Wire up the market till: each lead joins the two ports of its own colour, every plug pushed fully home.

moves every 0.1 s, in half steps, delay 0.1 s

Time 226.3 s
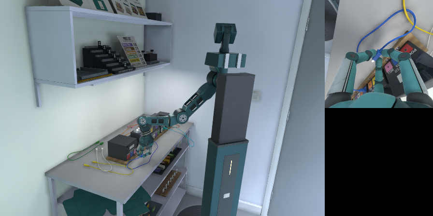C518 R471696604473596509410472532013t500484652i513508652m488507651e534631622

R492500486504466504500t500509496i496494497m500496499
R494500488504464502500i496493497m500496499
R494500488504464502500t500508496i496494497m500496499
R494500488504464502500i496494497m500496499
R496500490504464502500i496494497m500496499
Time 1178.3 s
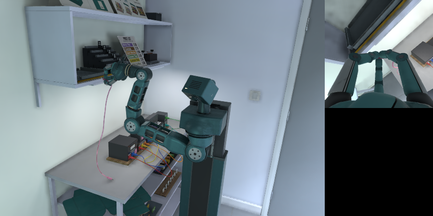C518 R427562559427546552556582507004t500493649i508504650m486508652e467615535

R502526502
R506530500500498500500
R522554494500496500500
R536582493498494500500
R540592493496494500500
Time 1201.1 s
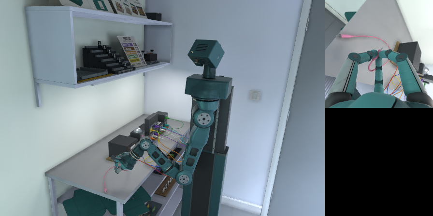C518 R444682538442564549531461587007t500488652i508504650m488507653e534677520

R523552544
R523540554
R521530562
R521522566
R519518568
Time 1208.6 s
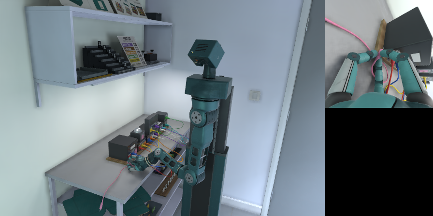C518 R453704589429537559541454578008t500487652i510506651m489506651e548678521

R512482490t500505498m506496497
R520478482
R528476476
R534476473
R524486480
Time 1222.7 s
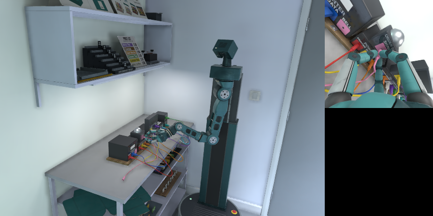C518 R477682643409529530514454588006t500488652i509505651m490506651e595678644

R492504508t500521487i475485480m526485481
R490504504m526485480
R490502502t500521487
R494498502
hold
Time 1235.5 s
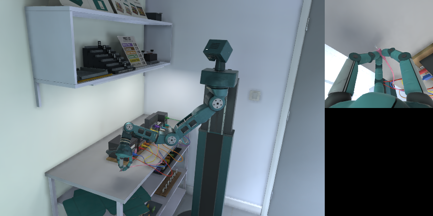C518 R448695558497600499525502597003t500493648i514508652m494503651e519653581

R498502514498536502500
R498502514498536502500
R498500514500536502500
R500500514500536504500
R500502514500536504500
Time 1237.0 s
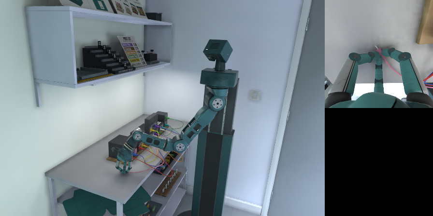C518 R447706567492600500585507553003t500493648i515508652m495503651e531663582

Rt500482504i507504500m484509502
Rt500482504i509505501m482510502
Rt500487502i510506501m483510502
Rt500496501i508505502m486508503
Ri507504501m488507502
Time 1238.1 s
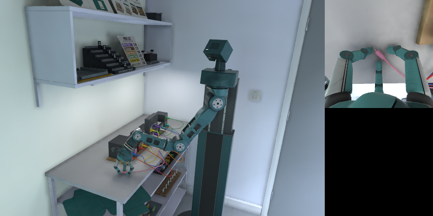C518 R447706567492600500585507553040t500474652i526515653m476514651e530663582

R502488498i498499500
R502468500i498499499m496502502
R500452500500500500500i498499499m502499500
R500464500m506497498
Rm506497498
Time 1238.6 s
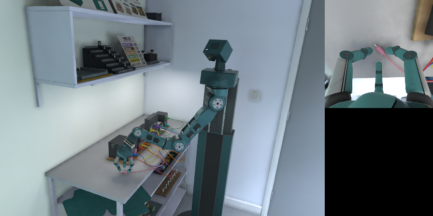C518 R447699567492600500585507553041t500474652i524514653m472516655e529662582

hold
R500500500m502499499
R500500500500498500500t500503500i497499500m503498500
R502498502506486506500t500505500i496497500m505497500
R504498504512474510500t500505500
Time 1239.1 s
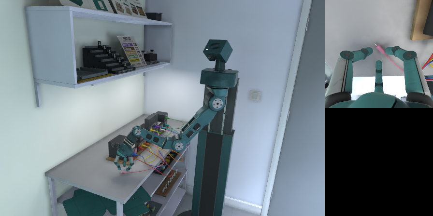C518 R447698567492600501584507554034t500475652i522513653m478513653e529662581

R506500504514470512500t500505500i496497500m505497500
R506500504514468514500t500502500i497498499m503498499
R506498504512468514500t500508497i490494495m510494495
R504498506512468512500t500502499i498499499m503498499
R504500506514468512500t500507497i492495496m509495496
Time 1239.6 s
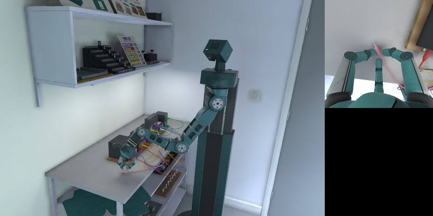C518 R448698569477597509561507579014t500484651i513508650m487507650e534665582

R504500506514468514500t500497502i503502503m496502503
R506500506512470514500
R506500506514470512500
R504498506514468512500m498501501
R506500506514468512500
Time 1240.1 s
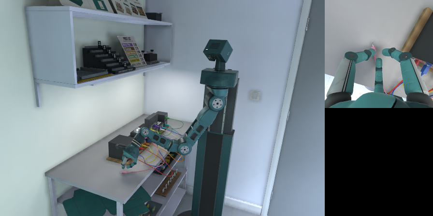C518 R448697570462592512536503593020t500482653i516509653m484509653e538668583

R506500506512468514500
R504500506512468514500
R504500506514470512500
R504498506514470512500
R506500506514468514500
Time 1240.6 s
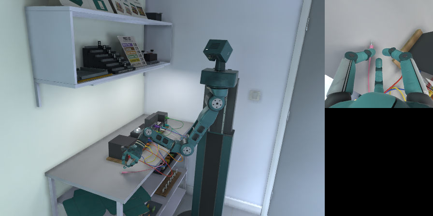C518 R449697572448585509507493600020t500481653i516509653m484509653e542670585

R506502506514468514500
R504500506514468512500
R504500506512470512500
R506500508512470514500
R506500508514468514500
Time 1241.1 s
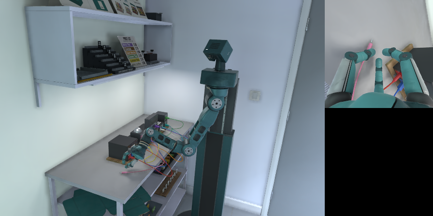C518 R450697573435576502479480596020t500481653i516509653m484509653e546671587

R506502510514468514500
R506504512514468514500
R508508514512468514500
R508510516510472512500
R506506512508484508500
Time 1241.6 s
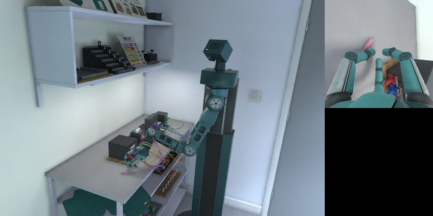C518 R452698576426567489455465582020t500481653i516509653m484509653e549673589

R502502504504494502500
R500500500
hold
R498500498
R494506488500496502500
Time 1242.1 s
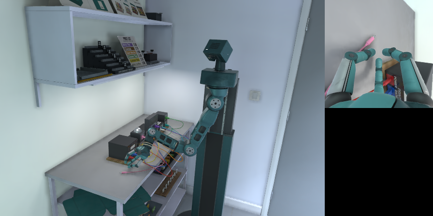C518 R452698577426566487452462579020t500481653i516509653m484509653e549673590

R488512476498492504500
R487514468498492504500
R487516468500492502500
R488520474
R492524480
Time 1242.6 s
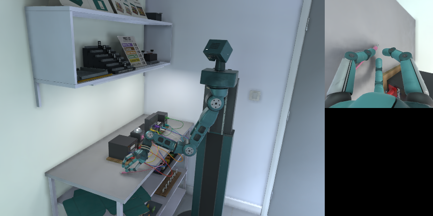C518 R449702570425564482448461576020t500481653i516509653m484509653e548672589

R496520488
R500514496
hold
R500506500500500500500
Rt500498501
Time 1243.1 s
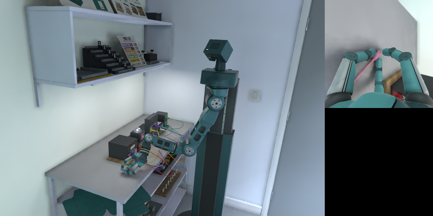C518 R448705568425563481448461576019t500483652i516509653m484509653e547672588

Rt500497501m499501500
hold
R500506500500502498500t500496501
Rt500500501i497498500m502499500
R502506500500502500500t500503501i495497500m504498500
hold
Rt500499500i498499499m501500499
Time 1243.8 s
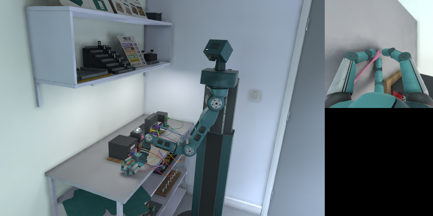C518 R448705568425563482449461577015t500485652i514508653m486508652e548672588

Rt500502499i495497497m505497498
Rt500505497i492495495m509495495
Rt500506497i492495495
R500504502
Rt500505498i498499499
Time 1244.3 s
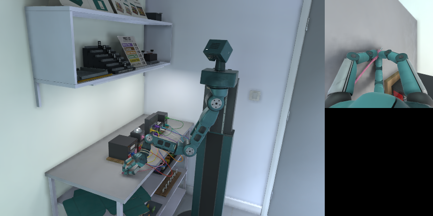C518 R448706568425563482449461577004t500487651i505503648m489506651e548672588

R502504502
hold
hold
hold
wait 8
R502498502
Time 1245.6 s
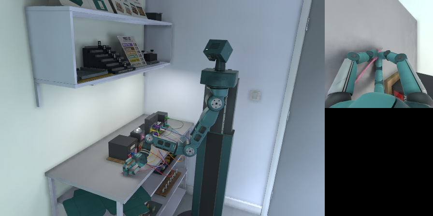C518 R449706568424563482449461577003t500487651i504502648m489506651e548672588

R502492502
R500480500t500504498i500500501m506496497
R500468498t500502499i503502502m503498499
R500456498t500501500i504502503m502498500
R500452500m502498499
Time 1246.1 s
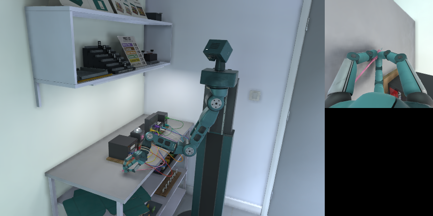C518 R449701568425563482449461577005t500487651i505503649m488507652e548672588

R500468500i501501501m503497499
Rt500503499m503497498
hold
hold
R504498508500516500500t500504499i499499499m503497498
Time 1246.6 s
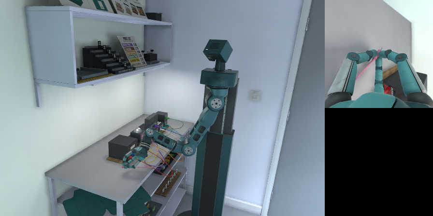C518 R449695568425563482449461577007t500486652i507504651m489507652e546672588

R508500514500530498500m504497498
R510500514500536498500m504497498
R512500516500536500500m504496498
R512502516500534500500m504496498
R510502516500536500500m504496498
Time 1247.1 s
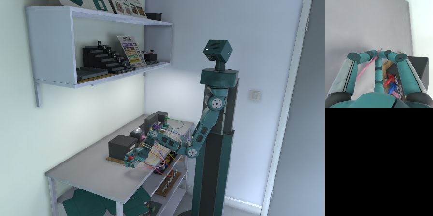C518 R451695572423564504472461588006t500487652i506504650m488507652e552674586

R510502516500536500500m504496498
R510500516500534500500m504496498
R510500516500534500500m504496498
R508502518500536500500m504496497
R506502522502536500500m504496497
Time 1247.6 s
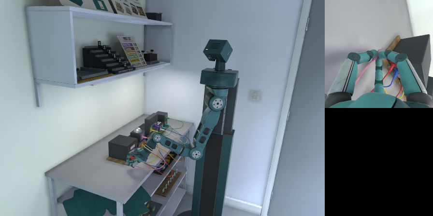C518 R454696578429565529503462592006t500487652i506504650m488507653e556675584

R504502526502536500500m504496498
R497504536500534502500m503496498
R493508542500532502500m503496498
R487520534500520500500m504496498
R486528522m504496498
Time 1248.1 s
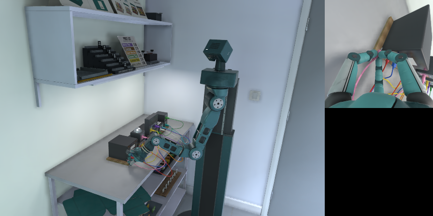C518 R454697587441564550532461587006t500487652i506504650m488507652e555675582

R490526510m503496498
R496518502500500500500t500502498m503497498
R500512500t500501499m501499499
R502512500t500499500i501500500m499500500
R500514500t500498501i501501500m499501500
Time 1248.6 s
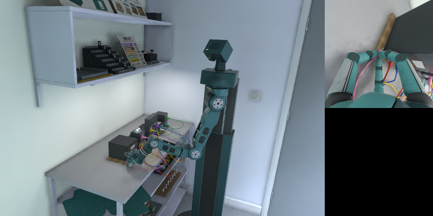C518 R452702589442564551533461586006t500487652i506504650m488507652e554675583

R502518498500498498500t500497501i502501500m498501500
R502516498502496500500t500497500i502501500m498501500
R504512498504496504500t500502499i501500501m502499499
R504508498506498506500t500506498i495497498m507496497
R504508498506500506500t500507498i492496497m508495497
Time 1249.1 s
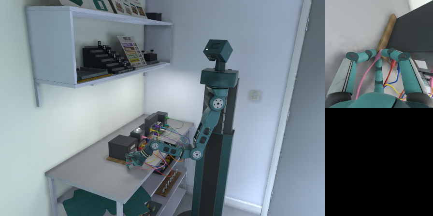C518 R452704589439561551532460586014t500485652i514508652m487508652e556675583

R502506498508500510500
R504508496512500514500t500504498i491495496m507496497
R504506496516500516500t500505498i490494495m508496496
R504506496516500516500t500506497i489494494m509495495
R504506498514500514500
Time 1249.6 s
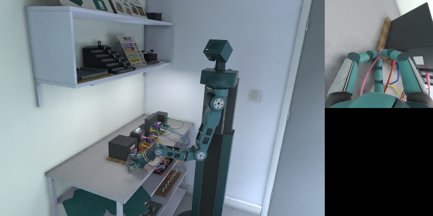C518 R452704589433547557538456581009t500488652i512507652m489506652e562677582

R504504498510500512500t500507497
R504502498506500508500
R502500498
R502494498t500505497i493496496m508495495
R504490496t500504498i495497498m506496497
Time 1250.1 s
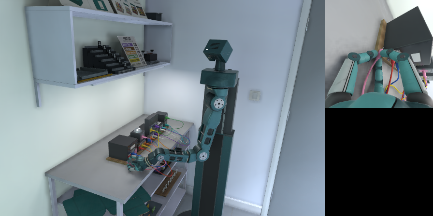C518 R453704589429537560542454578008t500488652i511506651m489506652e565677582

R512482488
R522476482
R530476476
R532478473
R522486482
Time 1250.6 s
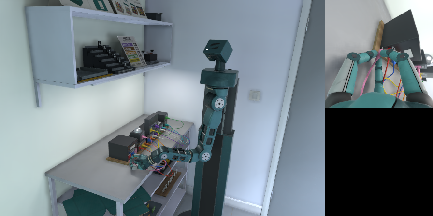C518 R458699584429538560542454578009t500487652i511506652m489506652e569678582

hold
hold
R498500500
R498498500500498500500t500506497i493496496m508494495
R496486502500488498500t500511494i487492492m514490491
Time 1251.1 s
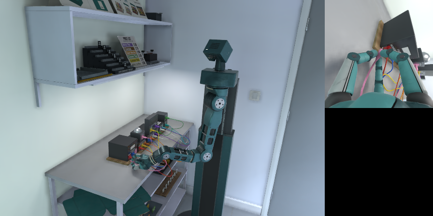C518 R460698582429537560542454578008t500487652i511506652m489506652e570678582

R496474504498476498500t500515492i483490489m518488487
R494466506498472498500m518488487
R494466508498472498500m518488487
R492466506498472498500m518488488
R492468504498474498500m517488488
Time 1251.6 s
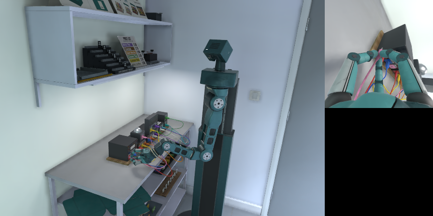C518 R458690583418540542522454586006t500488651i510506651m490506651e572678584

R496480502500484498500m517488488
Rm517488488
Rm517488488
Rm517488488
Rm517487488 B499500500
Rm517487488 B491500500
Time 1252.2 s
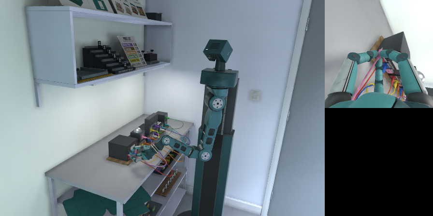C518 R458687583415541534513454588006t500488651i510506651m490506651e571678585

Rm517487488 B477500500
Rm517487488 B462500500
R504496510m517487488 B451500500
Rm517487488 B446500500
Rm517487488 B448500500
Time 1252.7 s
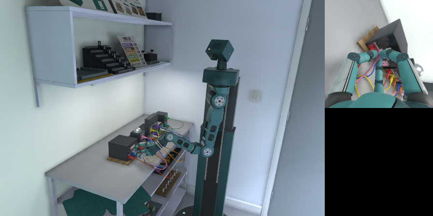C518 R465687600415541534513454588006t500488651i510506651m490506651e576678599

Rt499514492m517487488 B455500500
Rt499514492m517487488 B468500500
Rt499514492i485491490m517486488 B483500500
Rt499514492i485491490m517486487
Rt499514492i485491490m517486487
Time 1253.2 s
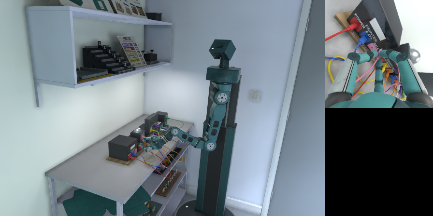C518 R472687617415541534513455588006t500488651i510506651m490506651e585678618

Rt499514492i485491490m517486487
Rt499514492i485491490m516486487
Rt499514492m516486488
Rt499514492m516486488
Rt499514492m516486488
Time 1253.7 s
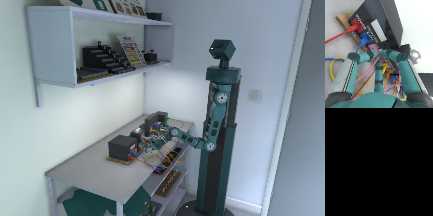C518 R472687617415541534513454588006t500488651i510506651m490506651e585678618

Rt499514492m516486488
Rt499514492m516486488
Rt499514492m516486488
R500510502t499514492i485491491m516485488
R498526502t499515492i485491491m516485488
